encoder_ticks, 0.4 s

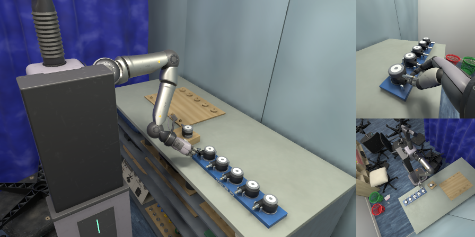R joints 147 82 -81 129 21 75 103, -121 -462 76, 3 -77 -63, -100 -4 0, 1, tips 13 30 105, 13 49 106, 6 38 54, -9 36 48. Torso joints 800. Base. Camera -814 129 763, 70 -50 -51, -56 -83 4
3719,2980,1132,3518,2283,2898,3222,1,13,30,105,13,49,106,6,38,54,-9,36,48,800,0,0,2048

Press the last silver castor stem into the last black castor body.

3745,3080,1172,3453,2354,2975,3220,0,14,38,102,14,42,104,6,38,54,-9,36,48,800,0,0,2048
